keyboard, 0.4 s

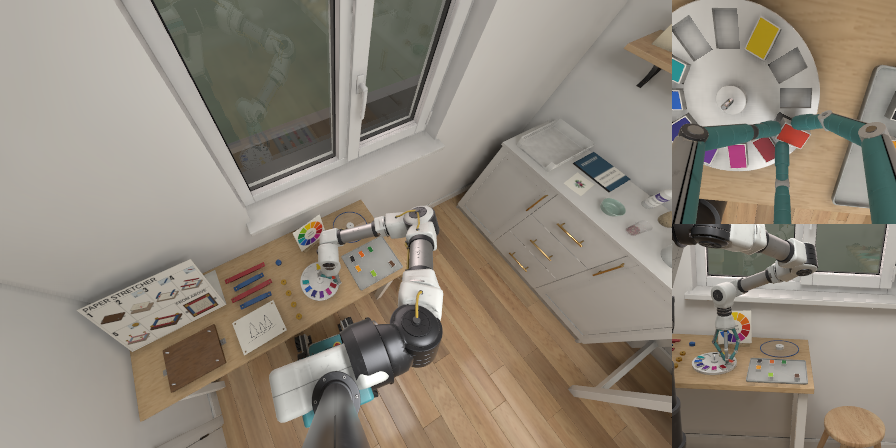R -20 1207 344, 4 100 1, 99 -4 14, 16, tips 0 -10 197, 16 6 198, -14 6 198. Base. Camera 1996, 0 89 46, 100 0 0

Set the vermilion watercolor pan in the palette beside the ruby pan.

> a2 s1 q1 l4 x15 thumb 0 -1 0 index 2 3 1 middle -2 2 0
